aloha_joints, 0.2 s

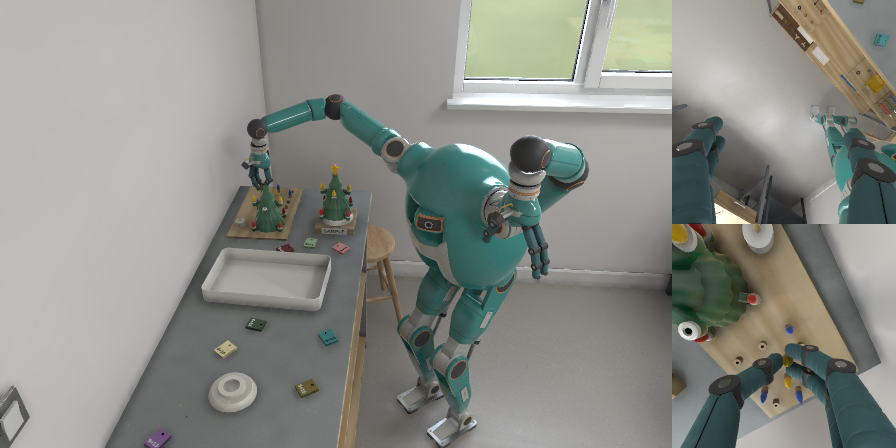R joints 75 109 -67 81 107 -80 63, 411 -622 97, 1 -3 -100, 33 -94 3, 1, tips 0 -9 146, 12 9 148, -12 9 147. L joints 18 143 4 57 -43 115 -103, 358 513 434, 0 0 -100, 0 -100 0, 126, tips 0 75 145, 12 -74 147, -12 -74 147. Torso joints 429. Base. Camera 1214 1164 1180, -45 -71 -55, -84 55 -3
[0.315, 2.499, 0.072, 0.997, -0.746, 2.007, -1.797, 1.00, 0.000, 0.075, 0.145, 0.012, -0.074, 0.147, -0.012, -0.074, 0.147, 1.315, 1.902, -1.168, 1.406, 1.876, -1.405, 1.096, 0.01, 0.000, -0.009, 0.146, 0.012, 0.009, 0.148, -0.012, 0.009, 0.147, 0.429, 0.000, 0.000, 0.000]

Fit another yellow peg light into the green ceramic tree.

[0.315, 2.499, 0.073, 0.997, -0.745, 2.007, -1.797, 1.00, 0.000, 0.075, 0.145, 0.012, -0.074, 0.147, -0.012, -0.074, 0.147, 1.344, 1.922, -1.125, 1.493, 1.864, -1.449, 1.036, 0.00, 0.000, -0.005, 0.144, 0.012, 0.006, 0.146, -0.012, 0.006, 0.145, 0.429, 0.000, 0.000, 0.000]
